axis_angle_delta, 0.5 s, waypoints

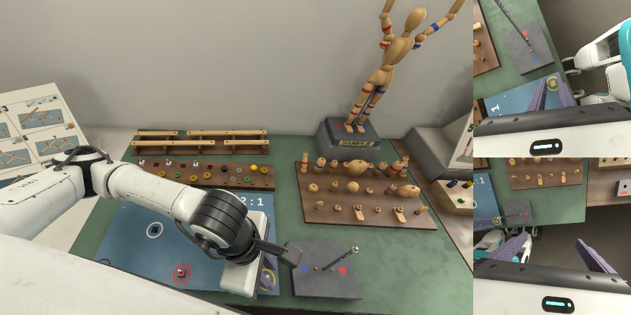R 280 -342 300, 0 0 -100, 0 -100 0, 128. L 242 -24 72, 0 -38 -93, -100 0 0, 27. Base. Head 16 50. Camera 144 21 564, 62 18 -76, 28 -96 0

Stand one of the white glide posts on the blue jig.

right position: 0.0 0.0 0.0
left position: 6.4 7.1 4.4; rotation: -0.29 -0.04 0.96 6.5
base: 0.0 0.0 0.0
